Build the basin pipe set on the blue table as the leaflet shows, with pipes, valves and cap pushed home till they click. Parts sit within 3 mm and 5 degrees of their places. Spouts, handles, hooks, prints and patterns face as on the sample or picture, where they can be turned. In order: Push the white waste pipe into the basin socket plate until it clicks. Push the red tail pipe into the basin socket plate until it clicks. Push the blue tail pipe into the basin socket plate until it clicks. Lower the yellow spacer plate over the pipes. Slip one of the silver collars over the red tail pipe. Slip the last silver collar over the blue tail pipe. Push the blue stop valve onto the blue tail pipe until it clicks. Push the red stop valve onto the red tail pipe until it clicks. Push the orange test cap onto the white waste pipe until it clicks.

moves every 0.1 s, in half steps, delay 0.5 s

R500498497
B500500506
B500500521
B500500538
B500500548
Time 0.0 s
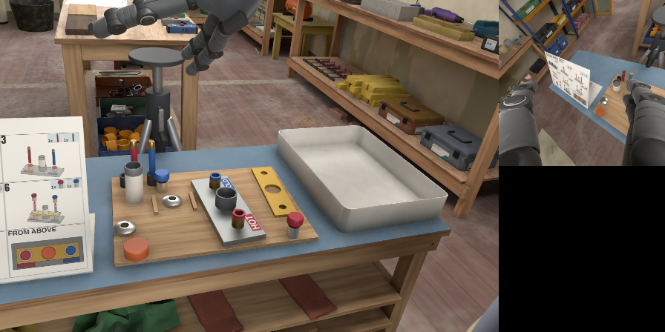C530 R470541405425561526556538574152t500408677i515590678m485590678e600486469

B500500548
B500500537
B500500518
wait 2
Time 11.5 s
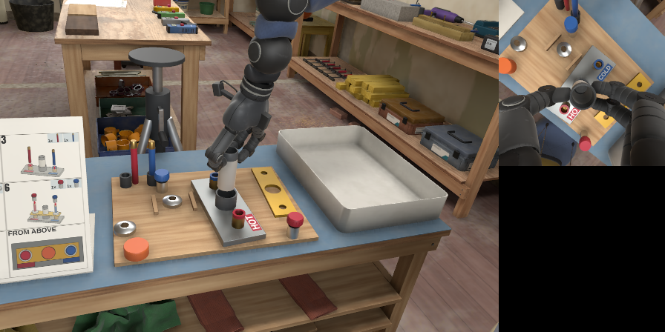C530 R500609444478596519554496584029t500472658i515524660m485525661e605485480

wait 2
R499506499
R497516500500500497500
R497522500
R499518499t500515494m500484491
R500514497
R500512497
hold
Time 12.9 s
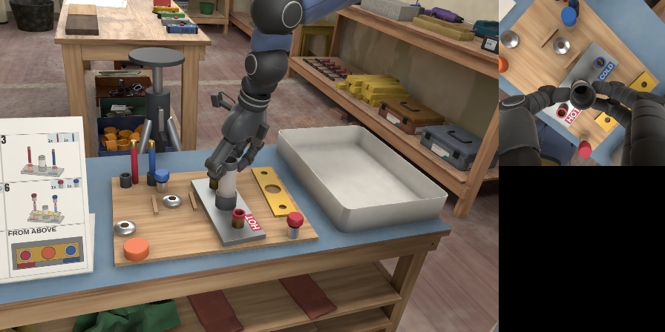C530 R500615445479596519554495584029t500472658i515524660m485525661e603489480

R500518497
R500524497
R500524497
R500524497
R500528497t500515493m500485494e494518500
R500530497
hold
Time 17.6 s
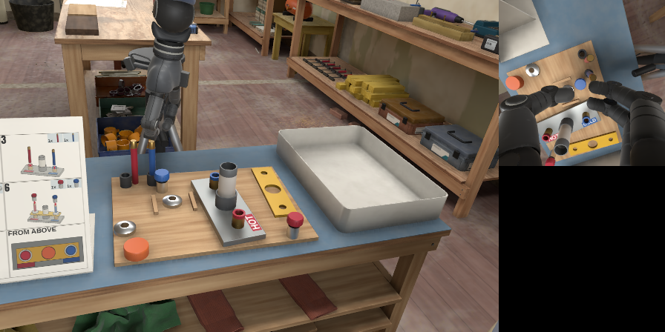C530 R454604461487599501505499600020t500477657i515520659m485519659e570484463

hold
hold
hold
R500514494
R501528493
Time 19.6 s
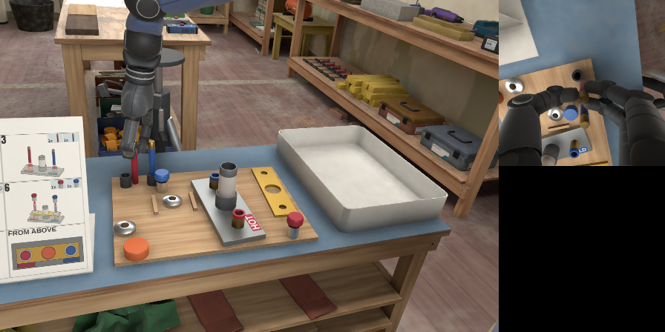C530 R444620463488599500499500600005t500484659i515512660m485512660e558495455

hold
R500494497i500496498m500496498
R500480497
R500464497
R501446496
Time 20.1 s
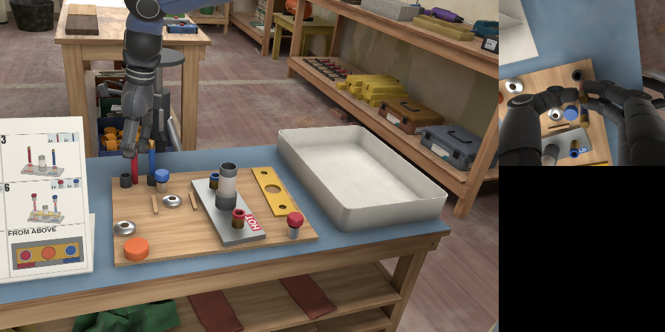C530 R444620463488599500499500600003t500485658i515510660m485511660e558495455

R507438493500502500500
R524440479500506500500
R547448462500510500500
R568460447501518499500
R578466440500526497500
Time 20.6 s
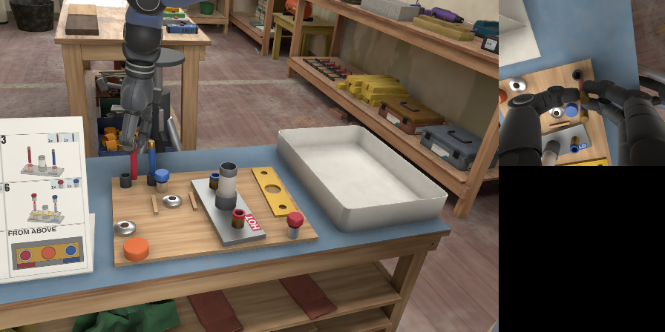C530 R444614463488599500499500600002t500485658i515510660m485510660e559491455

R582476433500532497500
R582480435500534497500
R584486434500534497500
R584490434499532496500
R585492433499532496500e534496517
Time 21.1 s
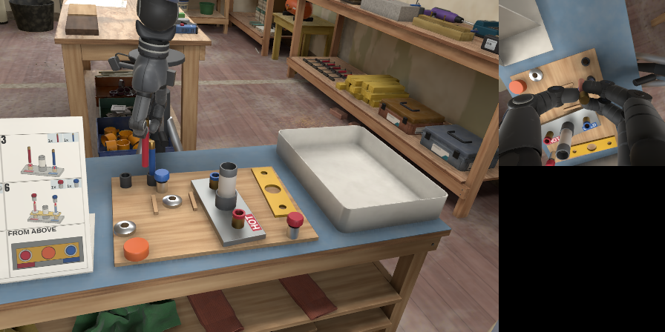C530 R457601454488599503512498599002t500485658i515510660m485510660e571482463

R585494433500534497500e530490513
R584498431500534497500e520468503
R582502433499532496500e514468500
R578506437499526496500e516486504
R571512444500518497500e514508509
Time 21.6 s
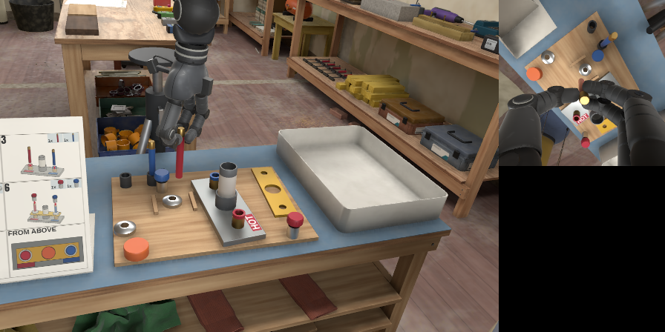C530 R479598438490599507540497591002t500485658i515510660m485510660e584479470

R551516461499510499500e510512507
R530516473e506512506
R514512486e500514503
hold
R500498497
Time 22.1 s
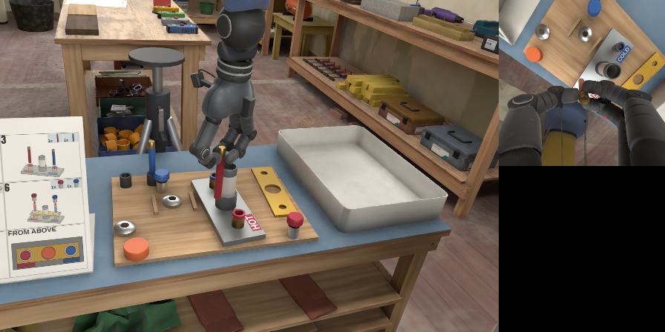C530 R500599422493599510562496578002t500485658i515510660m485510660e589474471

hold
hold
R507500510501500499500
R511504523
R515510530501502499500
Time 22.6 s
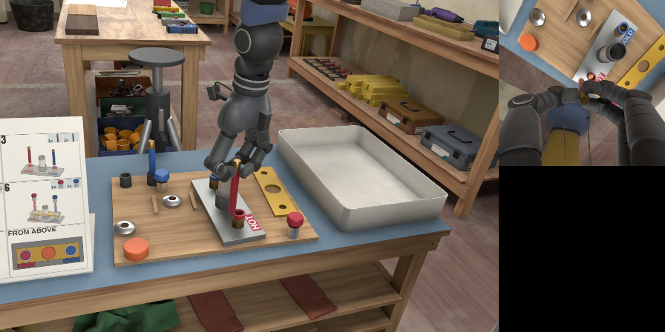C530 R504602419493599510563497577002t500485658i515510660m485510660e590475472

R515518527501502499500
R511522517501500499500
R504522507
R500518500501500499500
R500516497
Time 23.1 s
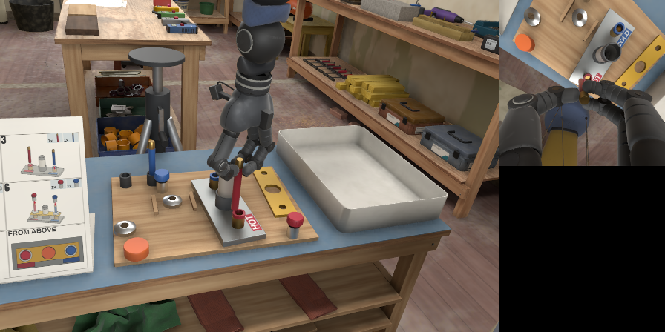C530 R506603424494599510564496577002t500485658i515510660m485510660e592476473

R500514497
R500514497
R500508497
hold
hold
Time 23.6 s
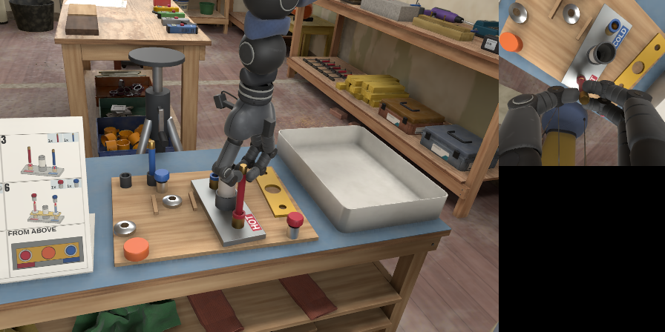C530 R507609426495599511563495577002t500485658i515510660m485510660e593480474

R500508497t500503500i500497499m500497499
R501518499499500499500t500501500i500499500m500499500
R501524499t500499500i500501500m500501500
R499522499496500499500t500498500i500502500m500502500
R500528497496500499500t500496500i500504500m500504500
R501528499496500499500t500495500i500505500m500505500
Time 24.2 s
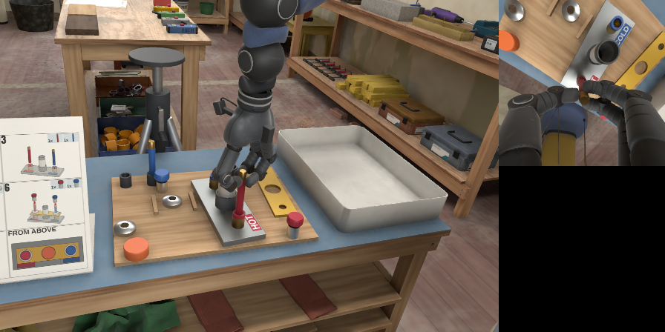C530 R507611426495599511563495577002t500485658i515510660m485510660e592482474

R500524497496500499500t500487500i500515500m500515500
R499520499496500499500t500487502i500516500m500515500e499516501
R500520497497500497500t500491502
R501522499497500497500t500497501i500506500
R501524499496500499500
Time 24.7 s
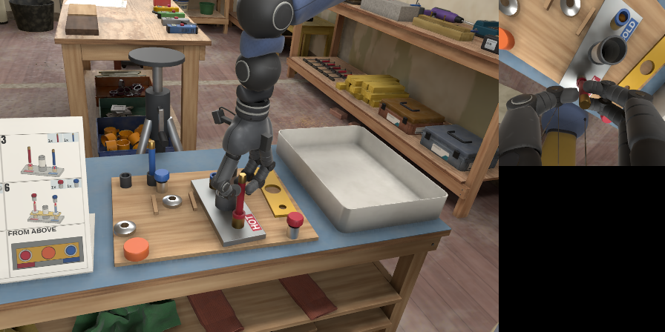C530 R508618426497600508563496577007t500483658i515512660m485513660e592487475

R501522499496500499500t500500499
R500520497496500499500
R500522497496500499500
R500524497
R500524500
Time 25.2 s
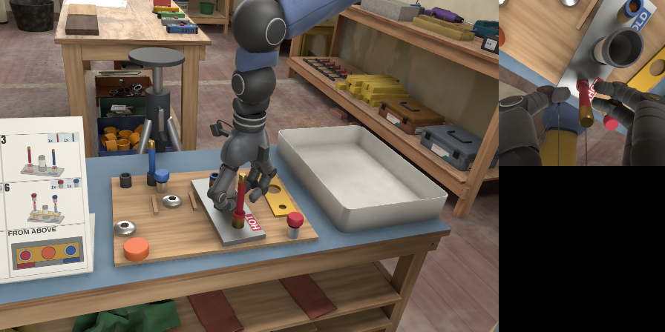C530 R508624426499600504563497577036t500470659i515528660m485528660e591491476

R499522499
R500522497
R501522496
R503528497
R503528497
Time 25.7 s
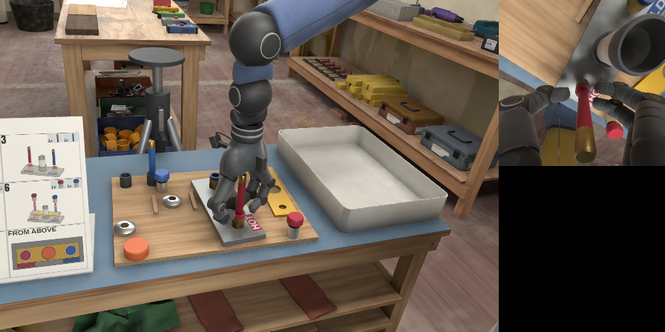C530 R508630426500600501563499577036t500470658i515529660m485529660e591496476

R503528497
hold
hold
R503512497
R503494497
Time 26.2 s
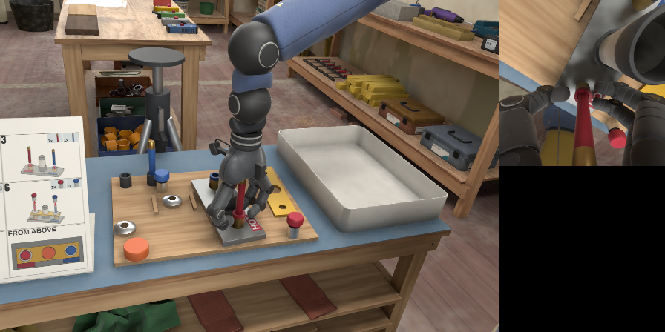C530 R507633426500600501563499577036t500470658i515529660m485529660e591499476

R501460496
R501424496e510444499
R501394496e514428497
R501388496t500505500i500496500m500496500
R499394496m500495500
R496412499t500505500i500495500
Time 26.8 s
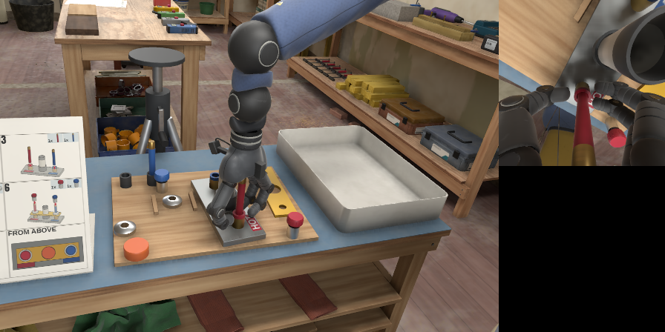C530 R508632427500600501563499577036t500470658i515529660m485529660e591498476

R477432511i500495500m500495500
R460454528501498499500t500502500
R435474545501496501500t500502500
R418488556503494503500t500499500e465496484
R411500563506492506500t500502499i500498500m500498500e459502481
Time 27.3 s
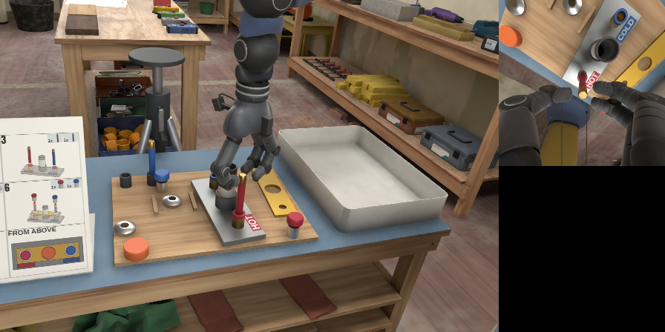C530 R508605426499600501563499577028t500474658i515525660m485524660e596479476

R411504563507492507500t500499500i500500501m500500501e455508480
R413510563504492507500t500502499i500499499m500498499e456516481
R413512563504492507500t500501500i500501500m500501500
R412516565506492509500
R413518563507492507500
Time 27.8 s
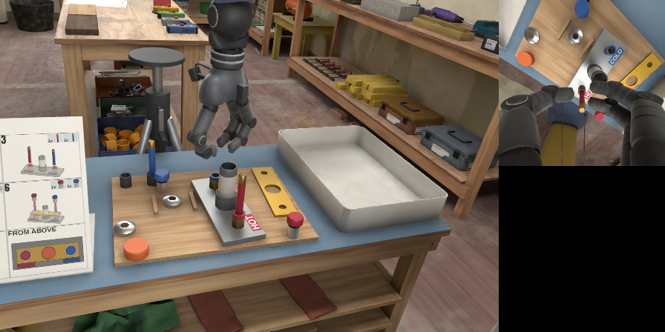C530 R490599439498600502560499580022t500476658i515521660m485521660e589475471

R416516560507492507500t500500501i500500501
R423516553506494506500
R443514542504498504500
R462508527
R480502511
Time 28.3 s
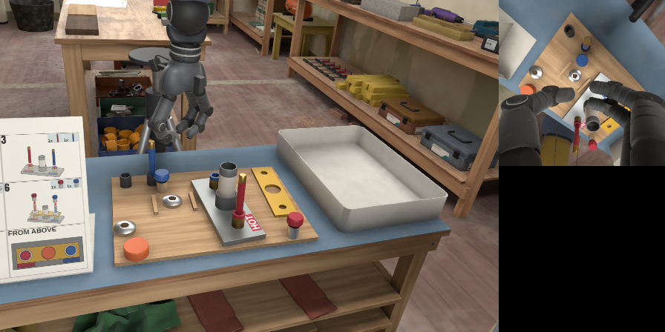C530 R467603456493600505554500584021t500477658i515521660m485521660e576480465

R493500501503500503500
hold
hold
hold
R501514496
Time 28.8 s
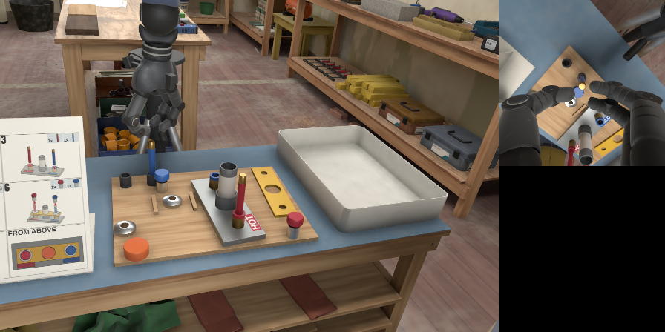C530 R454606465491599506552499585021t500477659i515521660m485521660e566484460

R501530493
R501540493
R500538497
R500534497
R500530497t500504500i500495500m500496501
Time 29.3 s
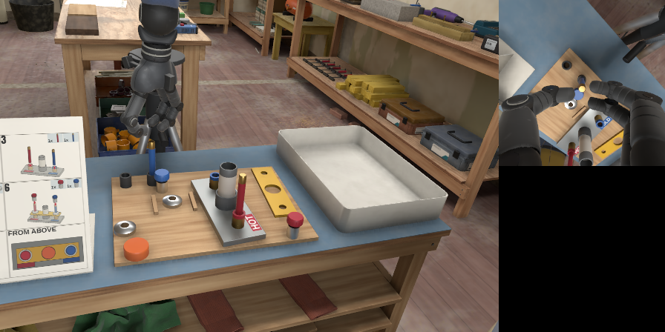C530 R454607465490599507552499585021t500477659i515521660m485521660e566485460

R500524497t500505500
R500518497t500505500i500495500m500495500
R500508497t500504500i500494500m500494500
Rt500503500i500495500m500494500
Rt500503500i500494500m500495500
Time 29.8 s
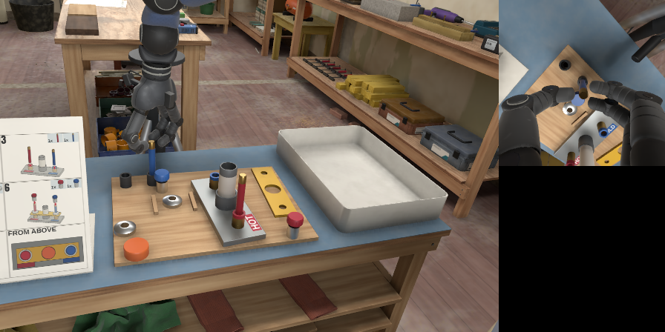C530 R454617465490599507552499585020t500478659i515520660m485521660e565491460

Rt500504500i500494500m500494500
R500498497t500499499i500498499m500499499
Rt500501498m500498498
Rt500503497i500499498m500497497
Rt500505497i500498498
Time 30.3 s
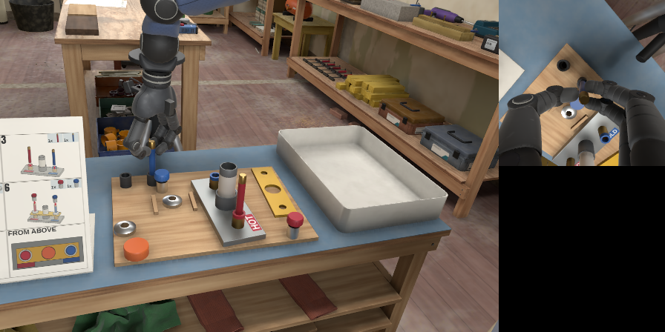C530 R454620465490599507552499585006t500484659i515512661m485513661e565493460

hold
Ri500497499m500496499
R500494497
R500482497
R500466497t500504498i500497498m500496498
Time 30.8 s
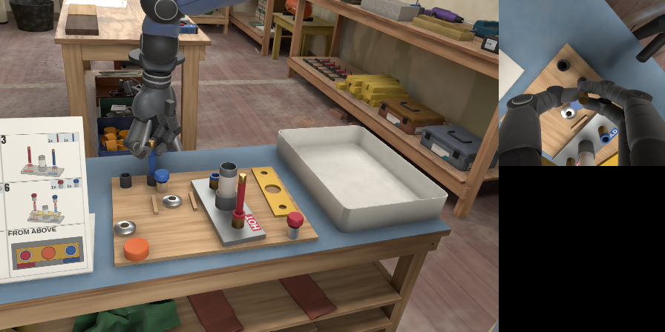C530 R454620465490599507552499585003t500485658i515510660m485511660e565493460

R500442497
R506424497
R523412492500502500500
R544416485500504497500t500503499i500498499m500498499
R569434476500506497500
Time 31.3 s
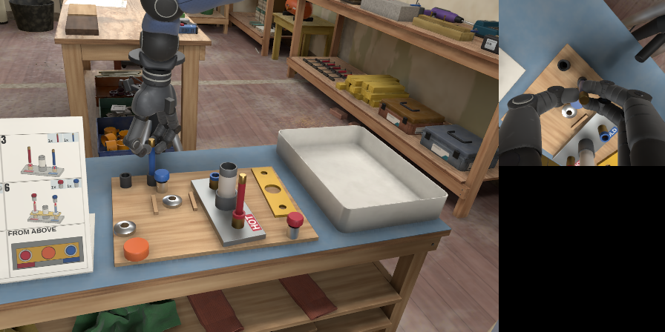C530 R454617465490599507552499585002t500485658i515510660m485510660e565491460

R588456472500506497500i500497499m500497499
R599480469500506497500t500504498
R598498468500506497500m500496498e565486531
R592516471500506494500
R581524474
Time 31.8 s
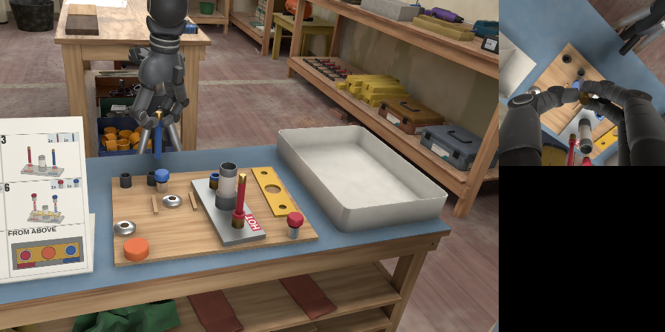C530 R462598462491599508554498584002t500485658i515510659m485510660e575478464

R555530479500502497500i500496498
R533528487499502499500t500504499i500497499m500497499
R511514494t500503499
R503504497
hold
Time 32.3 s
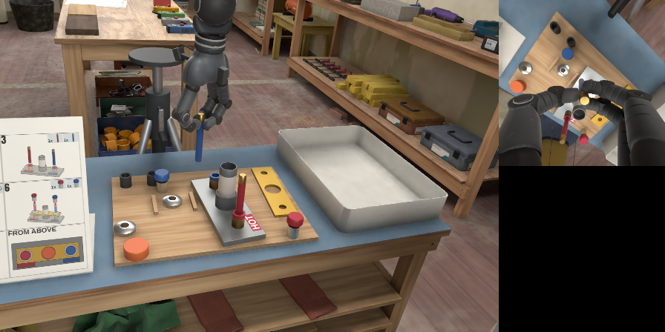C530 R486598456493599510558496581002t500486658i515510660m485510660e592474473

hold
R500496497
hold
hold
hold
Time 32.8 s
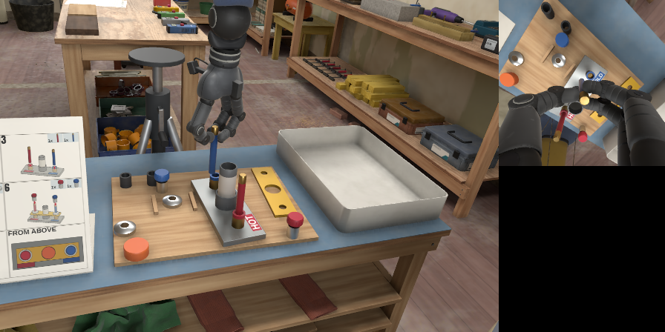C530 R491602455493599509559497581002t500486658i515510660m485510660e595476474

R503500511
R507504524
R508510531
R507516527
R504520518501500499500
R501518507
R500516500
R500514497
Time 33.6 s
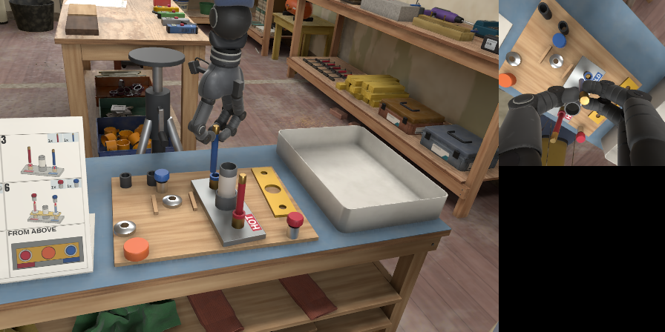C530 R492603458493599509559497581002t500486658i515510660m485510660e596477475

R500514497
R500514497
R500508497
hold
hold
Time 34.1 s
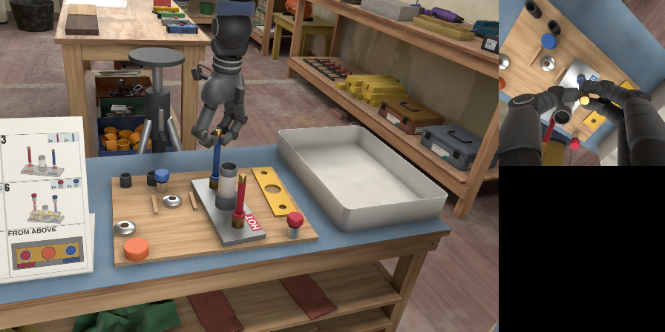C530 R492608462494599509559496581002t500486658i515510660m485510660e596480476

R500508497i500498499m500498499
R500518497499500499500t500498499i500503499m500502499
R500524497t500490501i500512500m500512500
R499522499497500497500t500485501m500512499
R500522497497500497500t500487502i500517501m500517501
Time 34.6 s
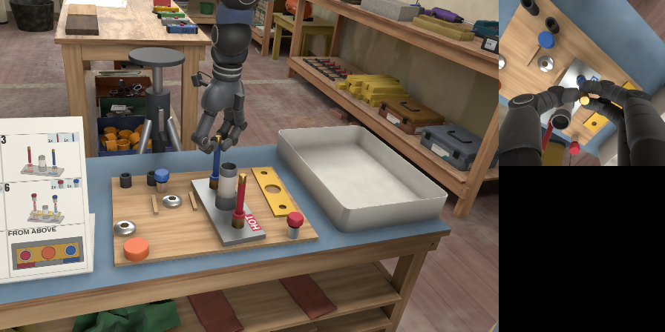C530 R492611462494599509559496581002t500486658i515510660m485510660e596482476

R500522497496500499500t500492501i500511500m500510500
R501522499496500499500i500507500
R500522500497500497500t500499500m500502500
R500520497497500497500t500500499
R500522497497500497500
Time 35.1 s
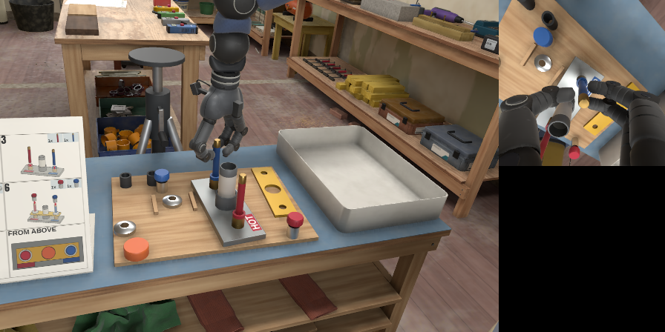C530 R492617462496600507559497581027t500473659i515522660m485522660e594486476

R501522499497500497500
R500522497497500497500
R500522497497500497500
R500522497497500497500
R500522497
